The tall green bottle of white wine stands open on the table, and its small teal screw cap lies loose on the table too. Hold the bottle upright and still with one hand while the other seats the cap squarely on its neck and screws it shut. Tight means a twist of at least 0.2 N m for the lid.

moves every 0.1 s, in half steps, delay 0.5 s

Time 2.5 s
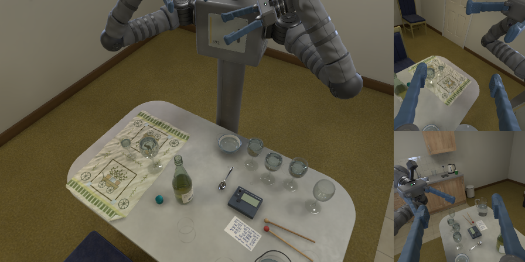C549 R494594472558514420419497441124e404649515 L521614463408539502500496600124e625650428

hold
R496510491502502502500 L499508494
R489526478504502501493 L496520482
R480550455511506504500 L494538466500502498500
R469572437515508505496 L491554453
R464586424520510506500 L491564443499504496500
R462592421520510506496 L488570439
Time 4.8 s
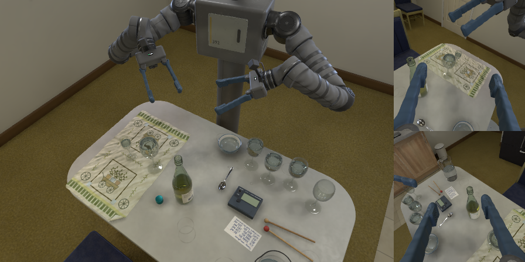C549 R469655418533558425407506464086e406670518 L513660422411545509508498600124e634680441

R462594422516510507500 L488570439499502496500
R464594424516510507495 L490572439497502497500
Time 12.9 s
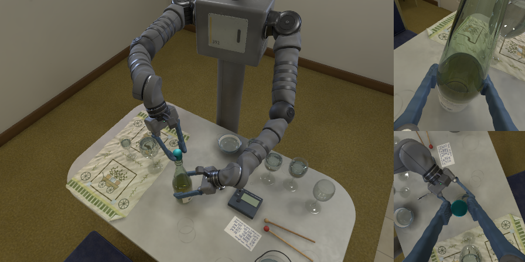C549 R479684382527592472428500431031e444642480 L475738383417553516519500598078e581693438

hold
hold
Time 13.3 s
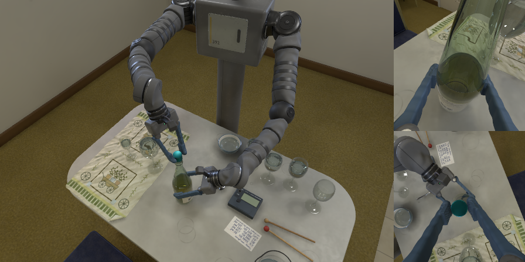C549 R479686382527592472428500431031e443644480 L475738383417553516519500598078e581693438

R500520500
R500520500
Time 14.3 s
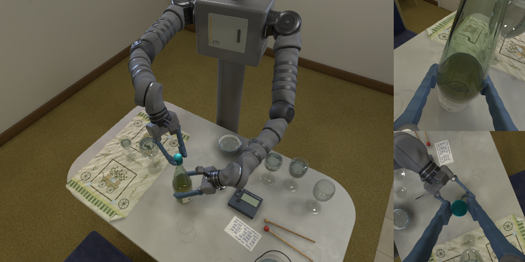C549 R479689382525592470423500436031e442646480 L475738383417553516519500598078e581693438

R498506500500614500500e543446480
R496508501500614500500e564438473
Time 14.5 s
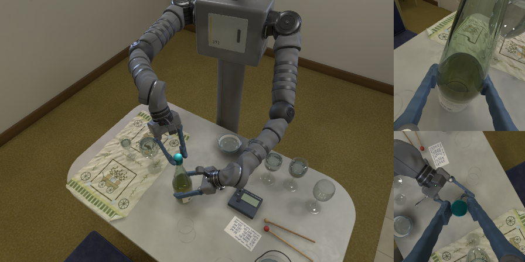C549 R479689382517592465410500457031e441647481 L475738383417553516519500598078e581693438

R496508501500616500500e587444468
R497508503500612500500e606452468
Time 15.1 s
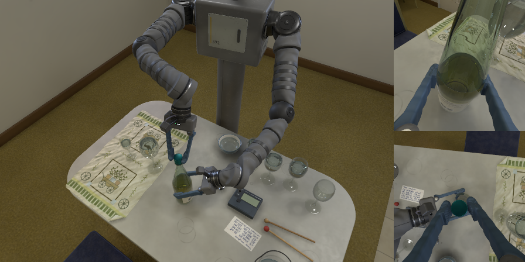C549 R478689382482592466412500547031e450638477 L475738383416553516519500598078e581693438

hold
hold
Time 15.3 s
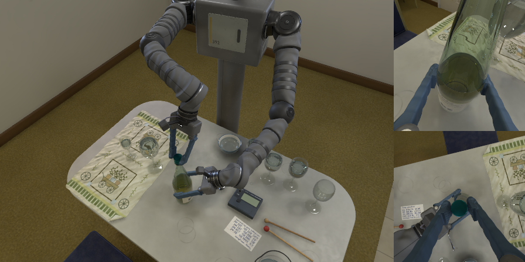C549 R478690382472592473430500571031e460634475 L475738383416553516519500598078e581693438

hold
R502500498500492500500
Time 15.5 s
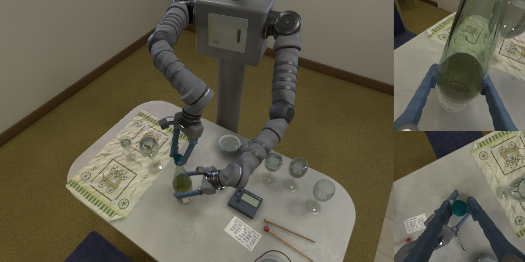C549 R478690382468592478442500582032e465633474 L475738383416553516519500598078e581693438

R502500498500452500500
R502500498500406500500
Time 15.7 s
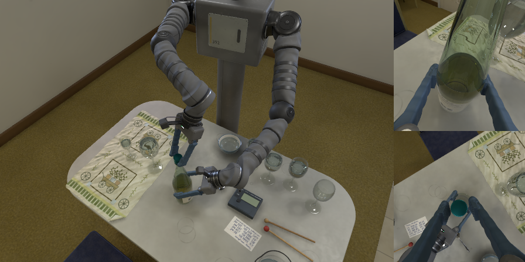C549 R478690382468592478443500582050e466634473 L475738383417553516519500598078e581693438

R500500500500374500500
R502500500500362498500
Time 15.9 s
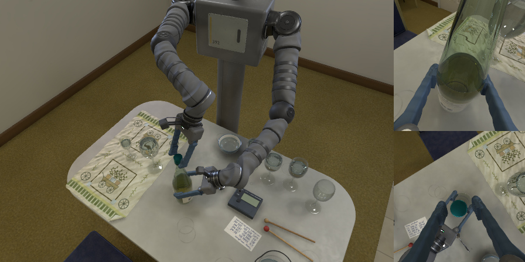C549 R478690382468592478444500583050e466634473 L475738383416553516519500598078e581693438

R504500499500360498500
R504498499500362498500
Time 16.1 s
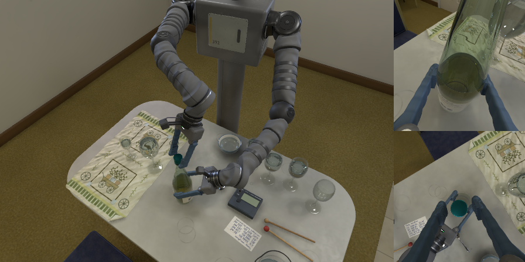C549 R478690382471592473431500573050e463634474 L475738383417553516519500598078e581693438

R504498501500370498500
R504498501500378498500
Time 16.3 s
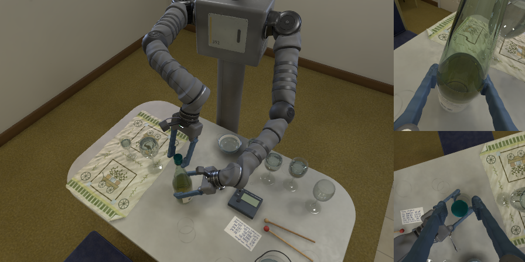C549 R478690382480592467413499550050e452635477 L475738383417553516519500598078e581693438

R502498502500400498460
R502500500498438498460 L500500500500500500500
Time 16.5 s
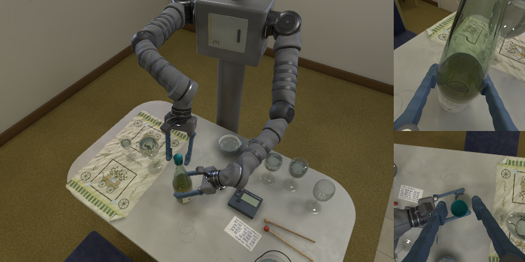C549 R479691382500592462400499499050e443636480 L475738383417553516519500598078e581693438

R502500500498472500460
R500500500498492500460
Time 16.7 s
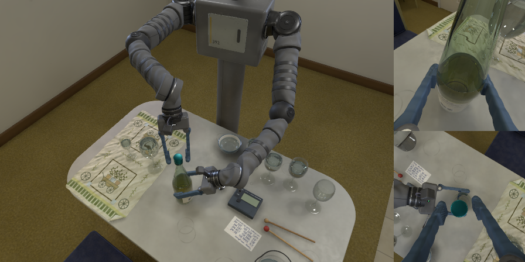C549 R479690382515592465408500461050e439638482 L475738383417553516519500598078e581693438

R500500500500500500468
hold
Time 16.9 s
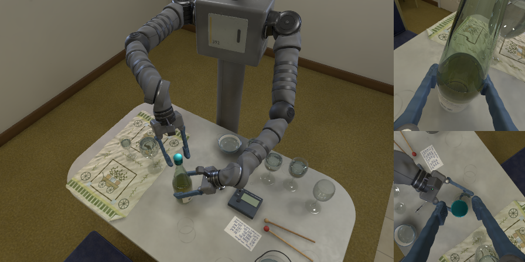C549 R479690382525592471424500435050e440638482 L475738383417553516519500598078e581693438

R500500500500514500500
R498500500500540500500
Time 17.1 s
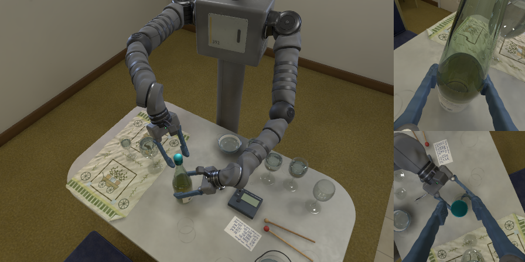C549 R479690382527592472428500430032e441638481 L475738383417553516519500598078e581693438

R498500498500568500500
R498500498500590500500
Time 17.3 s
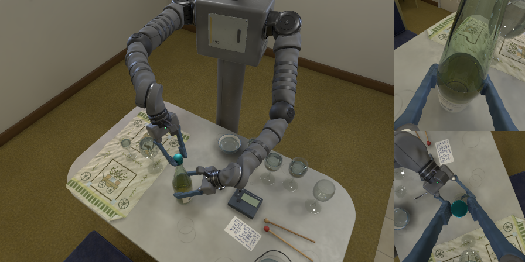C549 R479690382527592472428500430032e441638481 L475738383417553516519500598078e581693438

R496500499500602500500
R496500501500608500500
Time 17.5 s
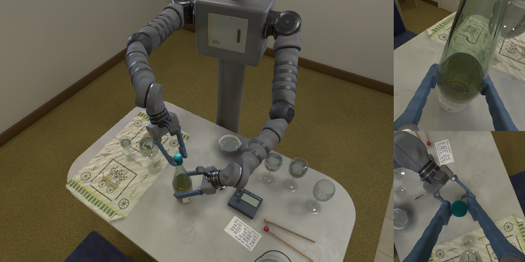C549 R479690382527592471427500432032e441638481 L475738383417553516519500598078e581693438

R496500501500610500500
R496500501500610500500
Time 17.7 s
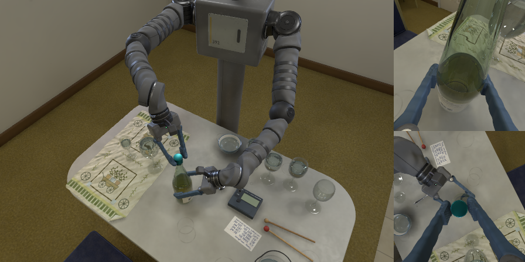C549 R479690382521592467416500446031e439638482 L475738383416553516519500598078e581693438

R498500500500610500500
R498500500500610500500
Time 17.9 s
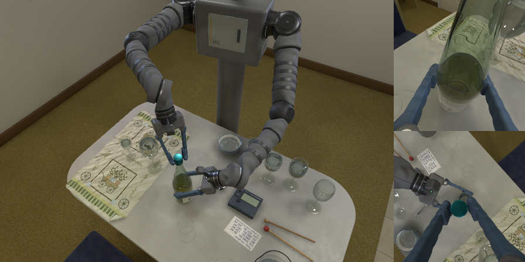C549 R479690382510592462403500474031e439637482 L475738383416552516519500598078e581693438

R498500502500600500500
R498500502500580500500
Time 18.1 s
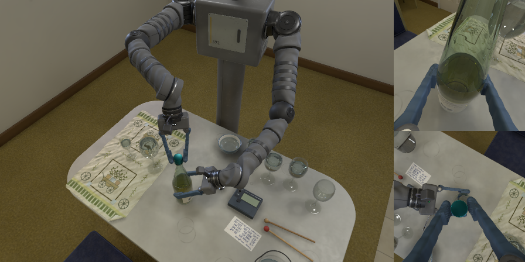C549 R479690382497592461400500507031e442635481 L475738383416552516519500598078e581694438

R500500502500554500500
hold
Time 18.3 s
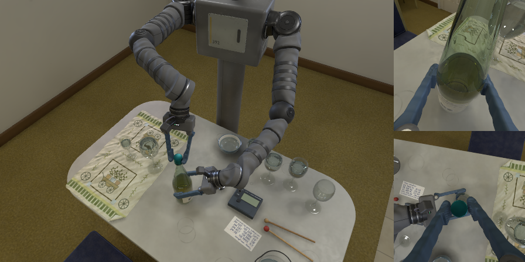C549 R478691382485592464408500540031e448633478 L475738383416552516519500598078e581694438

hold
hold
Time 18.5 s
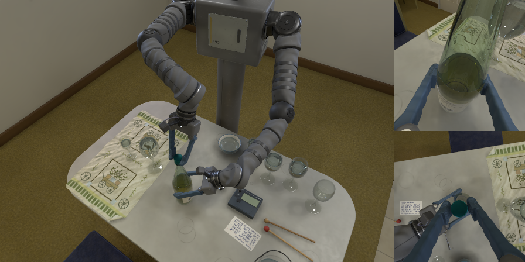C549 R478691382472592473430500571031e458632475 L475738383416552516519500598078e581694438

R500500500500500500500
hold
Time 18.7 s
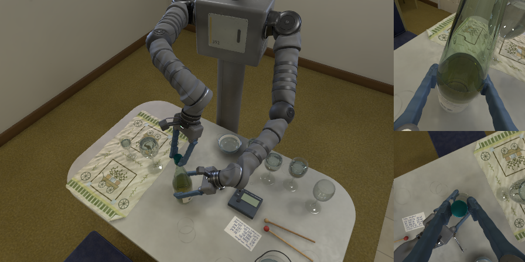C549 R478691382468592478442500581031e465632474 L475738383416552516519500598078e581694438

R500500500500500500519
hold
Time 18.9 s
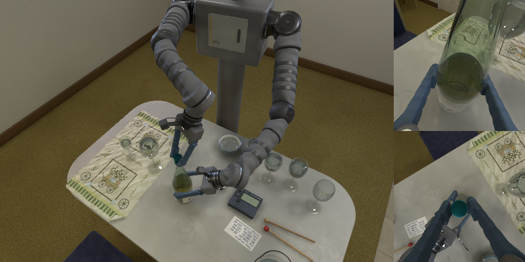C549 R478691382468592478443500582031e467632473 L475738383416552516519500598078e581694438

hold
hold
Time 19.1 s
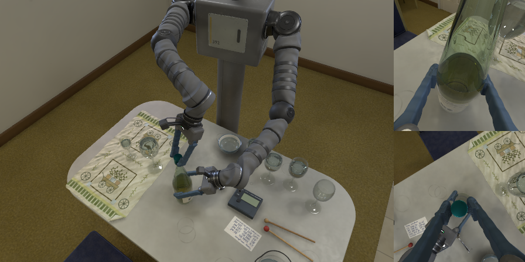C549 R478691382468592478443500582031e467632473 L475738383416552516519500598078e581694438

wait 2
R500500500500478500500e466506506
R502500498500434500500
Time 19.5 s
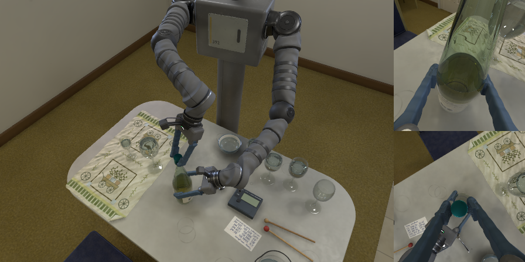C549 R478691382468592478443500582040e467632473 L475738383416552516519500598078e581694438

R502500498500390500500
R502500500500366498500
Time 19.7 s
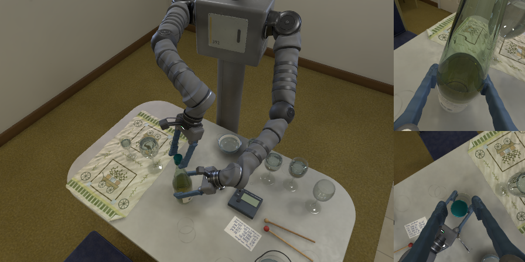C549 R478691382468592478443500582051e467632473 L475738383416552516519500598078e581694438

R504498499500360498500
R504498501500362498500
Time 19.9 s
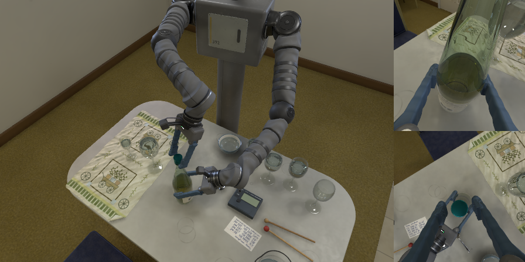C549 R478691382468592477441500581051e466632474 L475738383416552516519500598078e581694438

R504500501500366498500
R504500501500376498500
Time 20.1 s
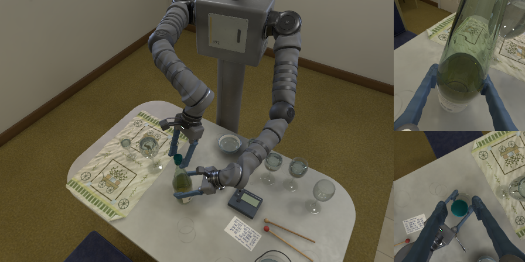C549 R478691382476592469420499560051e455633476 L475738383416552516519500598078e581694438

R502500500500384498460
R504498499498414498460
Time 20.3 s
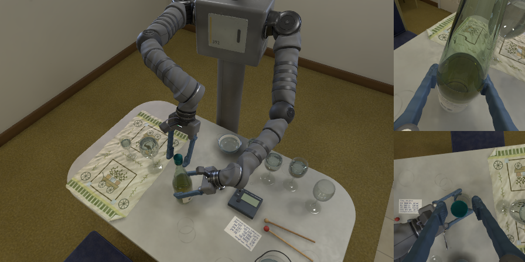C549 R478691382491592463402499522051e445635480 L475738383416552516519500598078e581694438

R502498500498452498460
hold
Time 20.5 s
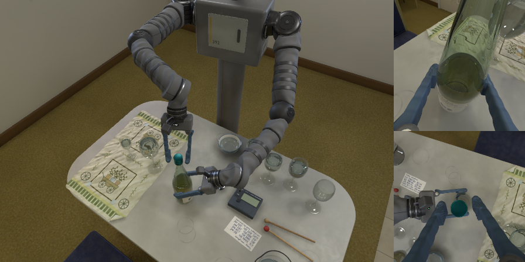C549 R479691382507592463402500480051e439636482 L475738383416552516519500598078e581694438

hold
R500500500500500500465
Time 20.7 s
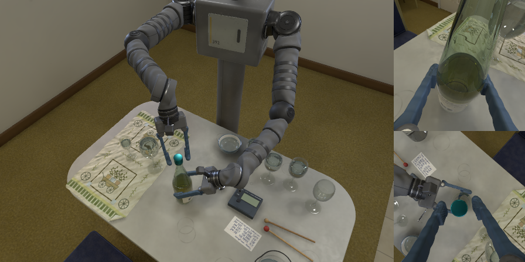C549 R479691382520592468415500447051e439637482 L475738383416552516519500598078e581694438

R500500500
R500500500500520500500
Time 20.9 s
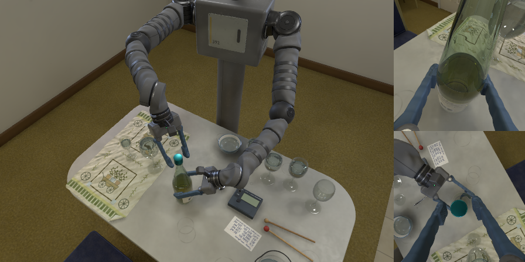C549 R479691382526592471425500433051e441638481 L475738383416552516519500598078e581694438

R498500500500550500500
R498500498500580500500
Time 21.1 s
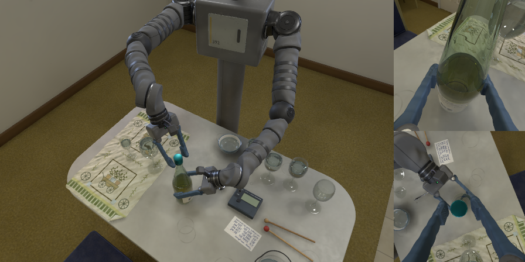C549 R479691382527592472428500431032e441638481 L475738383416552516519500598078e581694438

R496500499502598500500
R498500498502608500500
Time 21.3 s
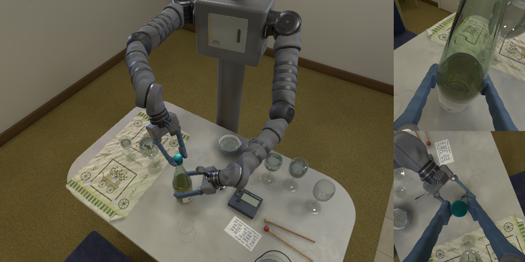C549 R479691382527592472428500431032e441638481 L475738383416552516519500598078e581694438

R498500500500614500500
R496500501500616500500
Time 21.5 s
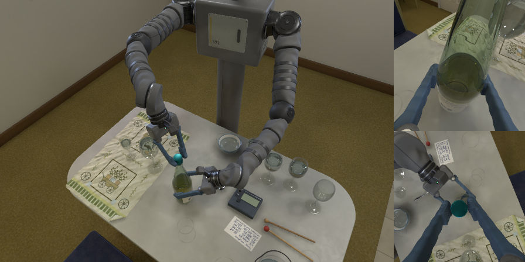C549 R479691382523592469420500439032e440638482 L475738383416552516519500598078e581694438

R496500501500614500500
R496500501500614500500
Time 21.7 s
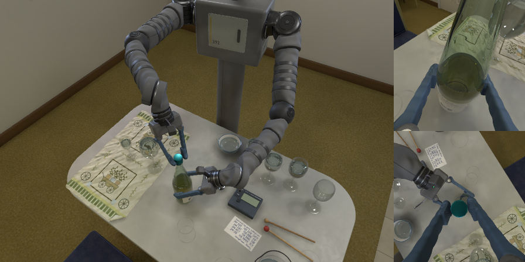C549 R479691382517592464410500457032e438637483 L475738383416552516519500598078e581694438

R498500502500614500500
R498500502498596500500
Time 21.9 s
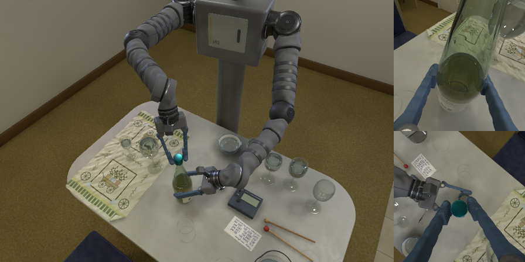C549 R479691382504592462401500489032e441634482 L475738383416552516519500598078e581694438

R500500502498568500500
R500500502500536500500
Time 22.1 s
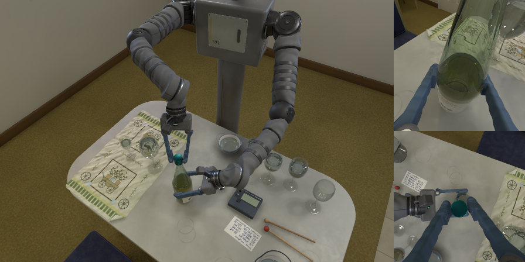C549 R478691382491592462403500524032e447632479 L475738383416552516519500598078e581693438

R500500502500518498500
hold
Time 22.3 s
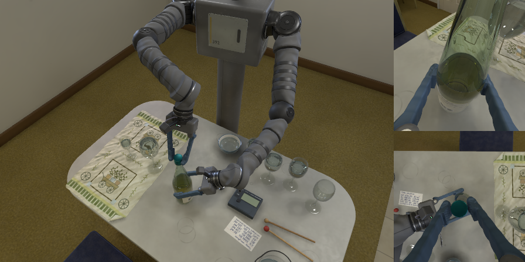C549 R478691382476592470421500561032e456631476 L475738383416552517520500598078e580693438

hold
hold
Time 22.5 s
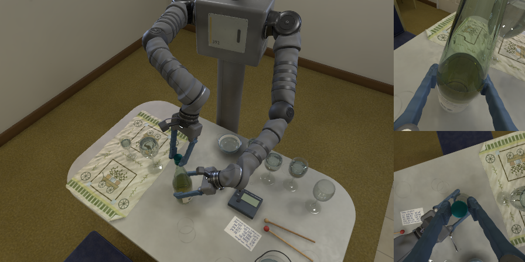C549 R478691382469592476437500578032e464631474 L475738383416552518521500598078e580693437

R502500500500504500522 L500500498500496498526
hold
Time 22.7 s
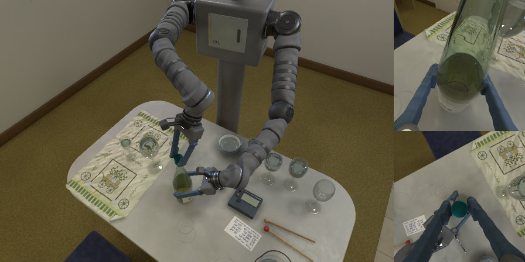C549 R478691382468592477441499581032e466631474 L475738383417552518521500598078e580693437

hold
hold
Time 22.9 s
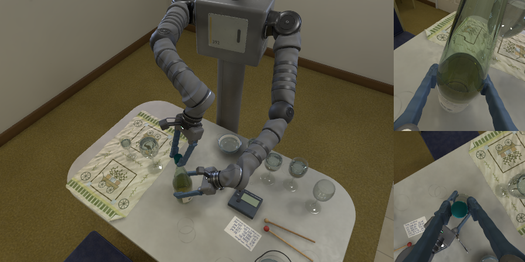C549 R478691382468592477442500581032e466631474 L475738383416552518521500598078e580693437

hold
L500502498
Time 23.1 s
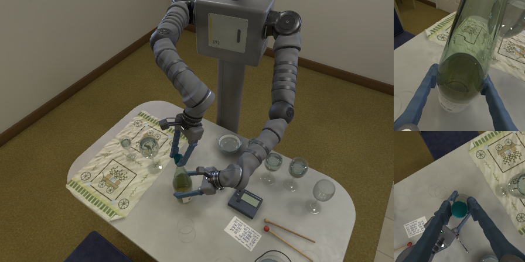C549 R478691382468592477442500581032e466631474 L475738383416552518521500598078e580693437

R500494502 L503498497
R505480503 L514490497
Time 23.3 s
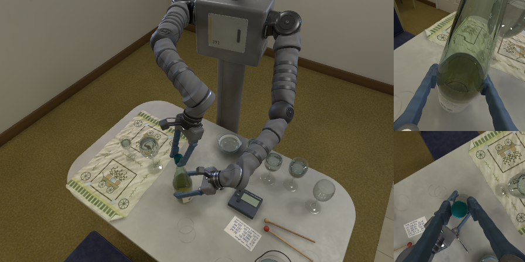C549 R478691382468592478443500582054e467631474 L475738383416552517520500598099e580693437

R508458506 L531478493
R509436514 L551464490
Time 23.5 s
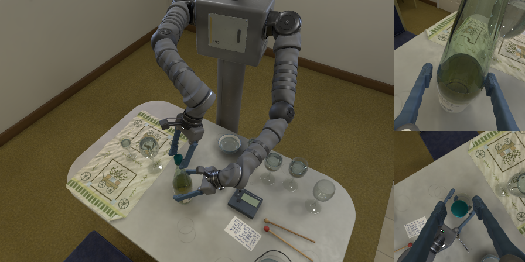C549 R478691382468592478443500582054e467631473 L475738383417553516519500598104e581693438

R507424529 L565454487
R493430551e442452523 L571448486
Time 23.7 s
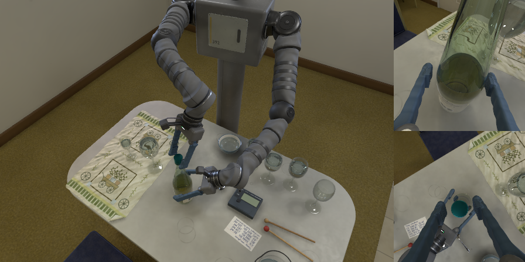C549 R478691382468592478443500582054e467631473 L475738383417553516519500598104e581693438

R481446572 L573446486500500500500
R470462585 L573446488
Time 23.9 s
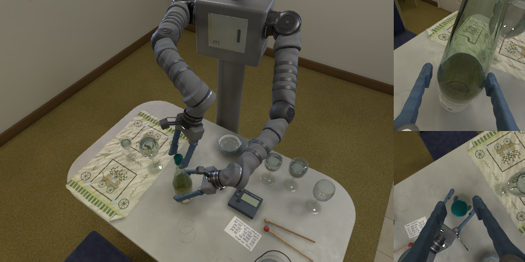C549 R478689382468592478443500582054e467629474 L476737383417553516519500598104e583693437

R466470586 L569448488
R472478574 L557458491
